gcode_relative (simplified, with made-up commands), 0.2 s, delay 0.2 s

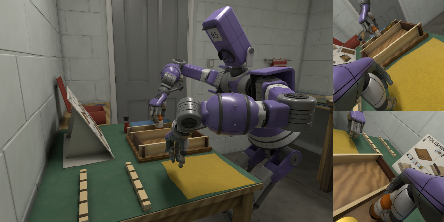R 497 -73 105, -1 1 -100, 78 62 0, 29, tips 14 22 124, 23 66 126, 6 67 126, -10 43 56. L 503 302 61, 0 0 -100, -10 99 0, 28, tips 15 -25 124, 23 -68 126, 6 -68 125, -10 -40 66. Base. Camera 697 925 395, -23 -94 -23, -97 23 1

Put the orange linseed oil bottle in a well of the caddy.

T1 G91 G1 X-0.2 Y0.4 Z-5.1 A0.0 B0.0 C0.0 S14.3
T2 G91 G1 X0.0 Y0.0 Z0.0 A0.0 B0.0 C0.0 S28.5
